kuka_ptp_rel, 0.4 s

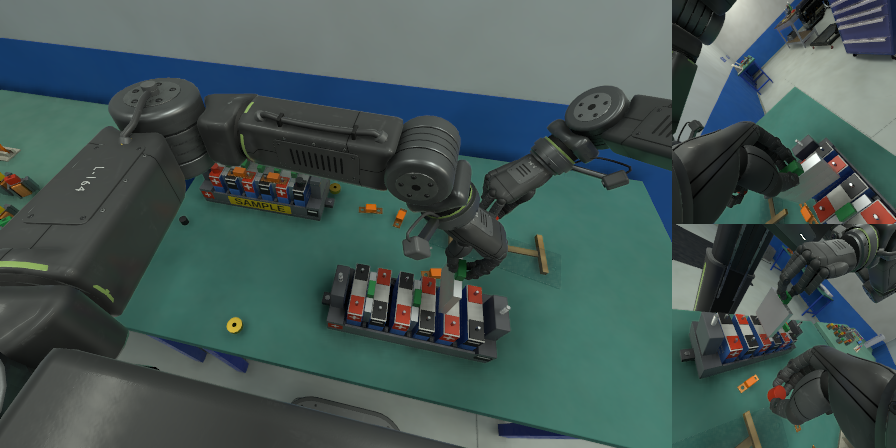R joints 100 42 -120 79 142 -72 -101, 508 -195 1020, 0 0 -100, -50 87 0, 10, tips 12 28 104, 21 51 106, 5 50 106, -9 36 47, -18 35 43. L joints 84 16 -88 113 80 -56 8, 361 -120 1070, 0 -1 -100, 0 100 -1, 7, tips 13 -29 105, 21 -48 106, 5 -49 105, -9 -36 47, -18 -35 43. Torso joints 807. Base. Head 12 55. Camera 129 17 1466, 56 12 -82, 21 -98 0

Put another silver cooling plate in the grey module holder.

R: PTP_REL {A1 -0.17, A2 -0.50, A3 0.08, A4 -0.57, A5 0.11, A6 -0.13, A7 0.03}
R: GRIP(0.0)
R: SET_thumb({thumb_x 1.1, thumb_y -1.0, thumb_z 0.6})
R: SET_middle({middle_x 0.0, middle_y -0.8, middle_z -1.4})
L: PTP_REL {A1 -1.55, A2 0.13, A3 -1.09, A4 0.25, A5 -2.30, A6 0.94, A7 1.93}
L: GRIP(0.0)
SET_base({forward -0.3, left -0.3, turn_left -0.03})
